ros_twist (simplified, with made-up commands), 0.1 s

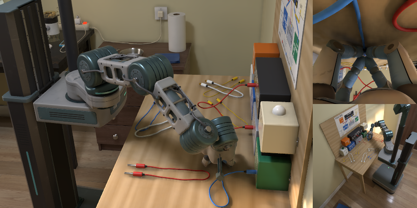R 565 -141 801, -11 67 -73, -79 39 48, 6, tips 0 -16 154, 15 0 154, 0 9 151, -9 0 151. Base. Camera 676 -1212 1551, -24 85 -47, 97 25 -5

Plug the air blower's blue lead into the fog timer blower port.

twist: {linear: {x: -0.002, y: -0.003, z: -0.011}, angular: {x: 0.00, y: 0.00, z: 0.00}}
gripper: {position: 0.000}
thumb: {thumb_x: 0.000, thumb_y: 0.000, thumb_z: 0.000}
index: {index_x: -0.014, index_y: 0.000, index_z: -0.002}
middle: {middle_x: 0.000, middle_y: 0.000, middle_z: 0.000}
ring: {ring_x: 0.011, ring_y: 0.000, ring_z: 0.001}
cmd_vel: {linear: {x: 0.000, y: 0.000}, angular: {z: 0.00}}
